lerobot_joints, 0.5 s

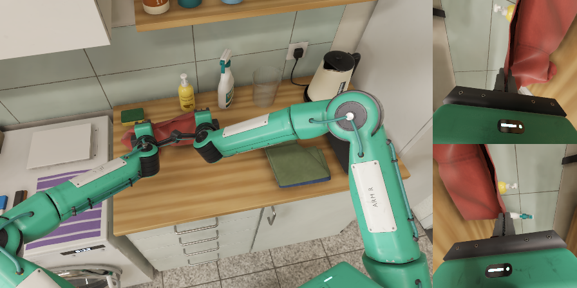R joints 124 3 -132 94 -131 61 -151, 749 4 1112, 91 -7 -41, 40 -4 91, 3. L joints 117 37 -125 106 31 -50 9, 757 181 1107, 91 -7 -41, -41 2 -91, 4. Torso joints 627. Base. Camera 118 116 1871, 54 -14 -83, -28 -96 -2
{"right_j1.pos": 124.1, "right_j2.pos": 3.1, "right_j3.pos": -132.1, "right_j4.pos": 94.3, "right_j5.pos": -131.1, "right_j6.pos": 60.5, "right_j7.pos": -151.4, "right_grip.pos": 3, "left_j1.pos": 117.5, "left_j2.pos": 37.3, "left_j3.pos": -125.1, "left_j4.pos": 106.0, "left_j5.pos": 31.2, "left_j6.pos": -49.9, "left_j7.pos": 9.2, "left_grip.pos": 4, "t1.pos": 627.3, "forward.pos": 0.0, "left.pos": 0.0, "turn_left.pos": 0.0}

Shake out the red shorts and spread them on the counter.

{"right_j1.pos": 122.5, "right_j2.pos": 2.2, "right_j3.pos": -132.5, "right_j4.pos": 101.0, "right_j5.pos": -133.2, "right_j6.pos": 64.9, "right_j7.pos": -145.3, "right_grip.pos": 0, "left_j1.pos": 114.5, "left_j2.pos": 40.1, "left_j3.pos": -125.5, "left_j4.pos": 113.2, "left_j5.pos": 27.3, "left_j6.pos": -54.6, "left_j7.pos": 11.9, "left_grip.pos": 0, "t1.pos": 627.3, "forward.pos": 0.0, "left.pos": 0.0, "turn_left.pos": 0.0}
